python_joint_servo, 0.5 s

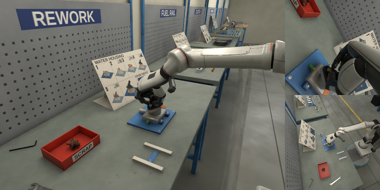R joints 7 6 93 -20 46 -33, 687 -108 983, 6 -35 -93, 98 19 -1, 3, tips 24 49 154, 25 85 157, 9 61 104, -14 58 93, -30 55 83. Torso joints 327. Base. Camera 349 588 1396, 44 -79 -43, -88 -48 0
arm.servo_j([0.130, 0.105, 1.632, -0.342, 0.804, -0.579])
arm.gripper.move(0.003)
arm.move_thumb(0.024, 0.049, 0.154)
arm.move_index(0.025, 0.085, 0.157)
arm.move_middle(0.009, 0.061, 0.104)
arm.move_ring(-0.014, 0.058, 0.093)
arm.move_little(-0.030, 0.055, 0.083)
torso.move(0.327)
base.move(0.000, 0.000, 0.000)

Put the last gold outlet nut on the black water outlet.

arm.servo_j([0.107, 0.117, 1.616, -0.365, 0.811, -0.546])
arm.move_thumb(0.024, 0.048, 0.155)
arm.move_index(0.025, 0.084, 0.156)
arm.move_middle(0.009, 0.062, 0.105)
arm.move_ring(-0.015, 0.057, 0.094)
arm.move_little(-0.030, 0.055, 0.084)
base.move(0.000, 0.000, -0.001)
